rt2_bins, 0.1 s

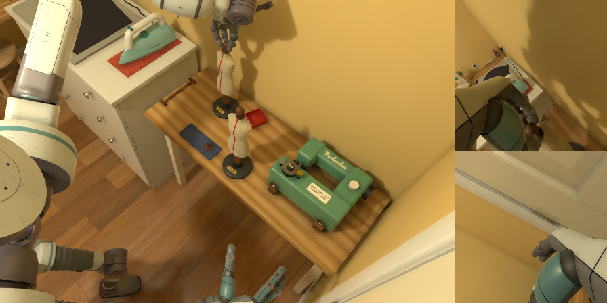R 641 -82 1022, 50 86 12, 86 -50 1, 119, tips 21 -14 152, 30 130 154, 6 130 155. L 639 654 1121, 0 -1 -100, 48 -88 1, 18, tips 22 -37 153, 34 -76 154, 9 -76 154. Base. Camera 544 -291 1930, 6 52 -85, 99 -10 0

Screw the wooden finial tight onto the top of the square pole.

0 128 128 128 128 128 128 0 128 128 128 128 128 128 128 128 128 128 129 128 128 127 101 248 128 128 128 128 128 128 128 129 128 128 128 128
